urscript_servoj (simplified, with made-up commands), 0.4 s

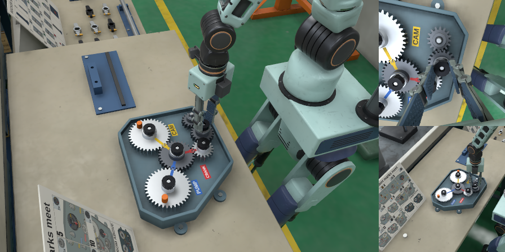R joints -12 9 -19 146 6 26 -127, 298 -32 101, 0 -1 -100, -91 -42 0, 31. Torso joints 405. Base. Camera 605 551 828, -27 -60 -75, -94 34 7
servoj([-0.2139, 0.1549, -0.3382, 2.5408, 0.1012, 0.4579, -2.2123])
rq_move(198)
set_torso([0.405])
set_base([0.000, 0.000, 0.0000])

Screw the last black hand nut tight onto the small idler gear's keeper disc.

rq_move(170)
